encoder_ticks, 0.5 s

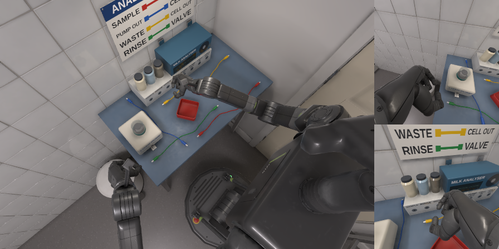R joints 23 21 -26 106 7 -71 80, 552 -149 122, 35 49 -80, 81 -59 -1, 10, tips 17 29 106, 18 64 107, 6 44 75, -10 40 66, -22 39 60. L joints 16 47 -14 131 44 -81 81, 422 203 198, 12 -59 -80, -89 -42 18, 9, tips 17 -30 106, 18 -64 108, 6 -44 75, -10 -40 67, -22 -39 60. Torso joints 371. Base. Camera 176 193 958, 24 -29 -93, -75 -66 1
2315,2290,1752,3251,2130,1236,2963,10,17,29,106,18,64,107,6,44,75,-10,40,66,-22,39,60,2235,2582,1891,3535,2544,1122,2969,9,17,-30,106,18,-64,108,6,-44,75,-10,-40,67,-22,-39,60,371,0,0,2048

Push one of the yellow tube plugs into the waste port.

2314,2290,1752,3251,2130,1237,2963,10,17,29,106,18,64,107,6,44,74,-11,40,66,-21,39,60,2236,2581,1891,3535,2543,1121,2969,9,17,-29,107,17,-64,108,6,-44,75,-10,-41,66,-21,-39,59,371,12,-19,2037
